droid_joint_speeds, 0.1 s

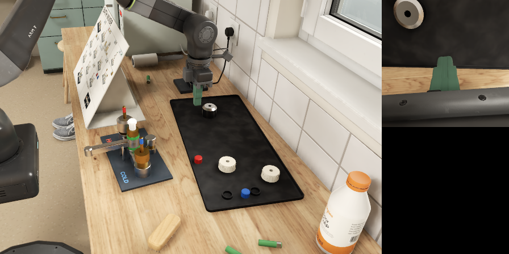R joints -6 49 68 0 63 6, 656 -1 100, 0 0 -100, 0 -100 0, 0. Torso joints 542. Base. Camera 299 -918 670, 29 78 -56, 95 -32 4

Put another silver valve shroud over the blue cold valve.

[-0.13, 0.24, -0.41, 0.00, 0.16, 0.04, 0.64, 0.000, 0.000, 0.000, 0.00]
